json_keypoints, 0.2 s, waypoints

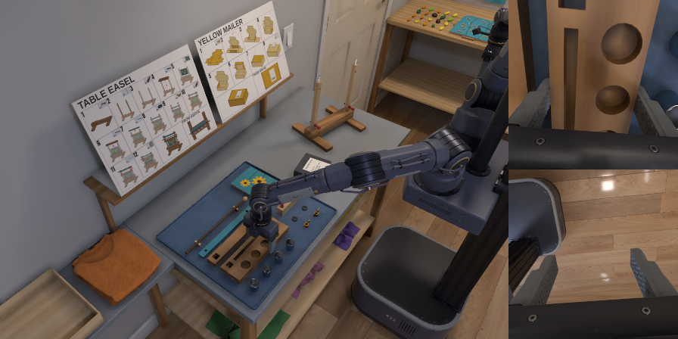R 127 -467 283, 0 0 -100, 0 -100 0, 76. L 435 657 24, 0 0 -100, -100 0 0, 80. Base. Camera -71 1332 1159, 45 -57 -69, -78 -62 0
{"right": {"points": [126.9, -467.5, 402.6, 127.2, -419.5, 282.7, 127.1, -515.4, 282.6]}, "left": {"points": [435.5, 656.5, 143.8, 385.3, 656.6, 24.0, 485.1, 656.7, 23.7]}, "base": [0.0, 0.0, 0.000]}

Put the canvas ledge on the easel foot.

{"right": {"points": [126.9, -468.0, 402.5, 127.2, -419.8, 282.6, 127.1, -515.7, 282.4]}, "left": {"points": [435.4, 656.2, 144.2, 390.2, 656.2, 24.3, 480.0, 656.3, 24.1]}, "base": [0.0, -0.9, 0.000]}
